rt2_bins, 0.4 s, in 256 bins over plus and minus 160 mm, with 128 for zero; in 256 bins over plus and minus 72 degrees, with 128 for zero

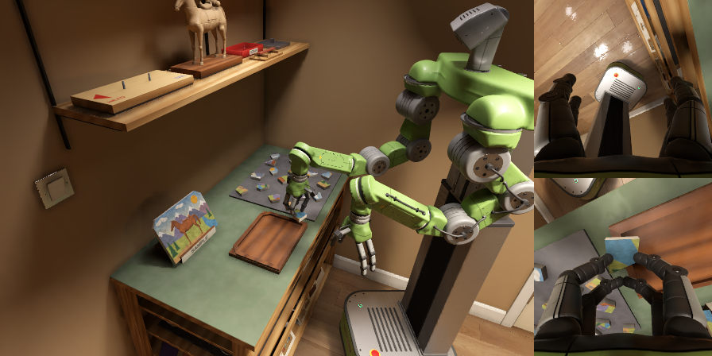R 513 -104 881, 3 -5 -100, 72 69 -1, 27, tips 18 -21 147, 18 23 147, -18 6 141, -18 -6 141. L 357 181 908, 0 0 -100, 49 -87 0, 126, tips 18 74 147, 18 -74 147, -18 -74 147, -18 74 147. Base. Camera 653 965 1680, -2 -85 -52, -100 1 1

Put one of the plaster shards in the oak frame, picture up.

0 143 148 126 128 129 156 229 128 128 128 128 128 128 128 128 128 128 128 128 128 128 128 128 128 128 0 128 128 128 128 128 128 128 128 128 128 128 128 128 128 128
